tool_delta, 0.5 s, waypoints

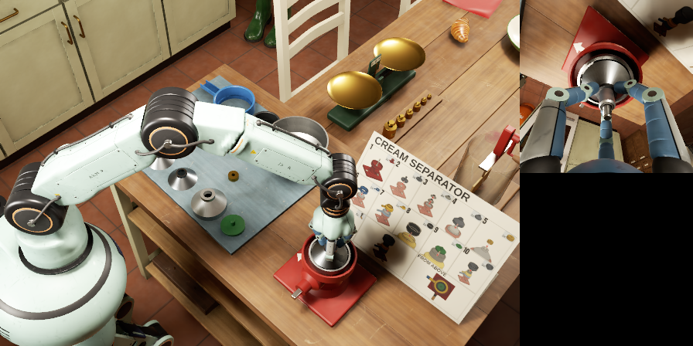R 162 1136 678, 3 100 -4, 76 -5 -65, 26, tips 0 -21 146, 19 10 146, -18 10 146. Base. Camera 1303, 0 78 62, 100 0 0

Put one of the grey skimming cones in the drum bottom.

R500500506500500500504t500497500i503502500m497502500 B500500500
